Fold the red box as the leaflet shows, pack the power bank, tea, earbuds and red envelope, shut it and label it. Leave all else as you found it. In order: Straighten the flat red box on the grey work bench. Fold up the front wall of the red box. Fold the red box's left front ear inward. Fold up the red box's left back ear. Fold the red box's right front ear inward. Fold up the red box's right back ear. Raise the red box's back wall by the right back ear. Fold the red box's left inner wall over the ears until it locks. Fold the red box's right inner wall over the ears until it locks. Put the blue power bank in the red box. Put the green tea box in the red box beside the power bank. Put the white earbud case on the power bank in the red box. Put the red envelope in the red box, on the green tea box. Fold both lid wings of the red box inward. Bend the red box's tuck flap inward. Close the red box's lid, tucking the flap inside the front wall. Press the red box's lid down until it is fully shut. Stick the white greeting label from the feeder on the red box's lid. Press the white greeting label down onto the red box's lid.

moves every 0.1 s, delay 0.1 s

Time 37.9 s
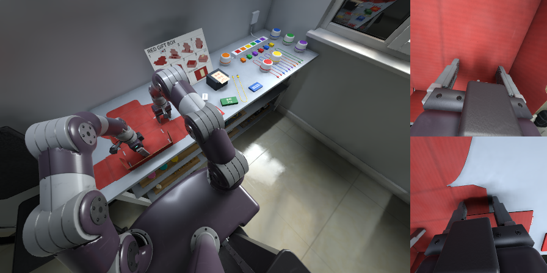C559 R435675384490599503579506561061e474572342 L414674334508600506561500421085e424565288

R495489496
R496485497
R494482496
R492481494
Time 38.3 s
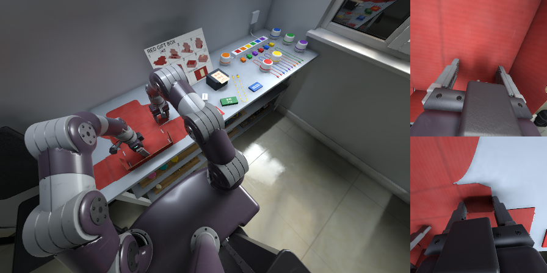C559 R433672383490599503579506561061e474570340 L414674334507600506561500421085e424564288

R490480492
R487482490
R485484488
R483487487
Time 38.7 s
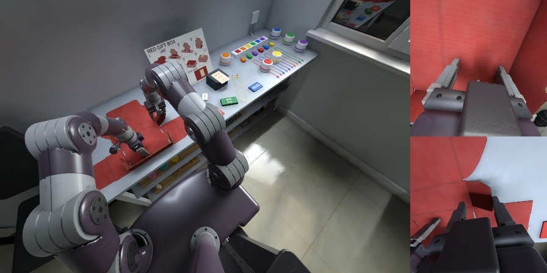C559 R430663380490599503579506561061e473565337 L414674334507600506561500421085e424565288

R482490485
R480494484
R480498484499500501474
R484502488
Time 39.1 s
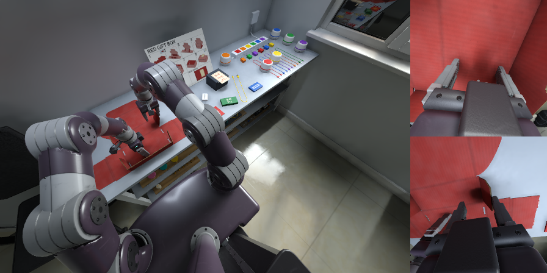C559 R423658375490599504579505561060e471563333 L414674334507600506561500421085e424565288

R488507491
R488509491
R485513490
R483517492501500502500
